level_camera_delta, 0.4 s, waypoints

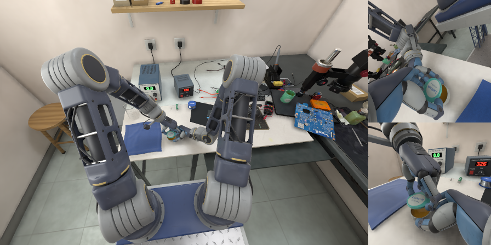R -56 670 416, -75 62 -23, -30 -1 96, 23, tips 15 16 104, 14 66 105, 6 38 53, -9 36 48. L -70 642 413, -2 99 -12, -99 0 11, 29, tips 13 -11 95, 14 -67 95, 5 -38 53, -8 -36 47. Camera 679, 0 79 61, 100 0 0

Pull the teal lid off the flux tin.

R500502499499500499485t499513498i501485498m500500500r500501499 L493498509500500500485t500487498i501513497m500500501r500500500
